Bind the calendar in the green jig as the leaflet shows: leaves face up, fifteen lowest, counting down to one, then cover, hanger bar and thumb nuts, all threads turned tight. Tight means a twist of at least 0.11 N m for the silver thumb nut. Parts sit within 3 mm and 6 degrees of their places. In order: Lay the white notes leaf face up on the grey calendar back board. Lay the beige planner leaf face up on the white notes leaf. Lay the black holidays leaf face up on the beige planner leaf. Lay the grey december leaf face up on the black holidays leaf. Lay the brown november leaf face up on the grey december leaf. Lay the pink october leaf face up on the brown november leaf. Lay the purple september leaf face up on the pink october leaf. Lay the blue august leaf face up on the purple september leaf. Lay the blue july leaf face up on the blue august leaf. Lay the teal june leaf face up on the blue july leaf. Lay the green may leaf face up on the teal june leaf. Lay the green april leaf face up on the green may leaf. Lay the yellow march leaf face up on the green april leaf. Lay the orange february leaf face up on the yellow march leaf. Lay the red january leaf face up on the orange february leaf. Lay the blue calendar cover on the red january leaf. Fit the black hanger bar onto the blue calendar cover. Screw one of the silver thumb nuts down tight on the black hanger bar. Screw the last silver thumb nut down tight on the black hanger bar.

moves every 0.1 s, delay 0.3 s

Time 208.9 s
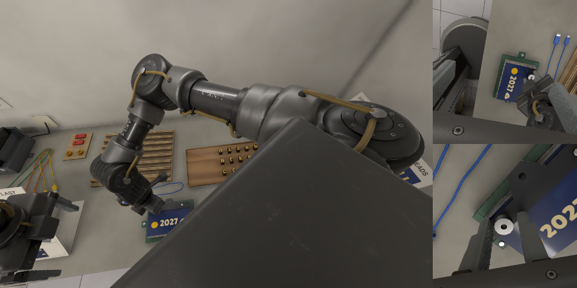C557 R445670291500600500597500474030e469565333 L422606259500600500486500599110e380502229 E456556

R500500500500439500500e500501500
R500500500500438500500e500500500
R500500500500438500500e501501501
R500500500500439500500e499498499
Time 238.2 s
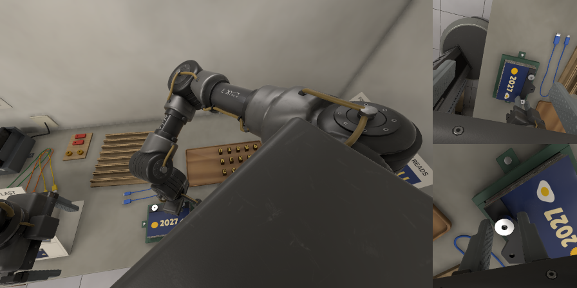C557 R470670294500600500492500400030e485576347 L421606259500600500486500599110e380502229 E456556

R500500501500439500500e495490499
R500500501500439500500
R500500500500439500500
R501500500500439500500
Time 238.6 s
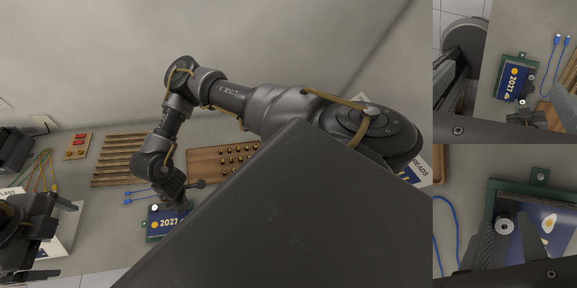C557 R470670294500600500567500426030e483573346 L422606259500600500486500599110e380502229 E456556

R500499500500438500500e494490497
R500499501500439500500
R499500500500439500500
R500500500500439500500e494492496
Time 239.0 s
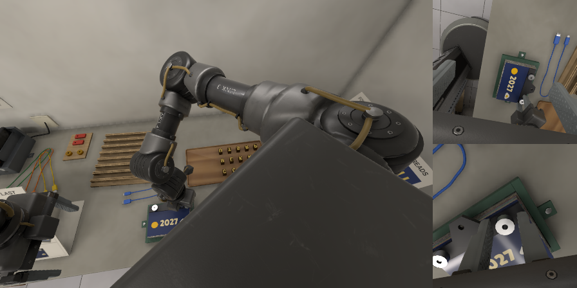C557 R470670294500600500600500499030e481570346 L422606259500600500486500599110e380502229 E456556

R500500500500439500500
R500500500500438500500e499499499
R500500500500439500500
R500500500500439500500
